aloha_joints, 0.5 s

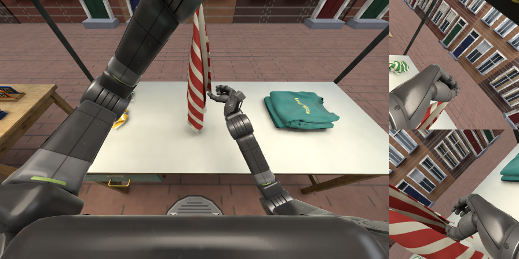R joints 15 12 -24 119 -14 -50 112, 539 -88 1079, 70 69 -17, 70 -71 0, 40, tips 15 19 124, 21 74 126, 4 74 126, -13 75 122, -27 77 109. L joints 81 5 -45 103 0 -100 130, 564 -3 1400, 81 -56 -17, -56 -83 0, 0, tips 12 -40 125, 21 -49 125, 5 -51 127, -13 -48 122, -27 -49 110. Torso joints 364. Base. Head 0 54. Camera 67 -1 1446, 58 0 -81, 0 -100 0
[1.413, 0.084, -0.787, 1.790, 0.004, -1.749, 2.263, 0.00, 0.012, -0.040, 0.125, 0.021, -0.049, 0.125, 0.005, -0.051, 0.127, -0.013, -0.048, 0.122, -0.027, -0.049, 0.110, 0.255, 0.218, -0.418, 2.079, -0.246, -0.878, 1.956, 0.42, 0.015, 0.019, 0.124, 0.021, 0.074, 0.126, 0.004, 0.074, 0.126, -0.013, 0.075, 0.122, -0.027, 0.077, 0.109, 0.364, 0.000, 0.000, 0.000, 0.001, 0.942]

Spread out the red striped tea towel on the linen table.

[1.414, 0.084, -0.786, 1.791, 0.004, -1.751, 2.263, 0.00, 0.019, -0.074, 0.108, 0.019, -0.031, 0.116, 0.005, -0.039, 0.121, -0.013, -0.048, 0.122, -0.027, -0.050, 0.110, 0.313, 0.226, -0.481, 2.014, -0.291, -0.877, 2.037, 0.42, 0.015, 0.019, 0.124, 0.021, 0.074, 0.126, 0.004, 0.074, 0.126, -0.013, 0.074, 0.122, -0.027, 0.077, 0.109, 0.364, 0.000, 0.000, 0.000, -0.001, 0.941]
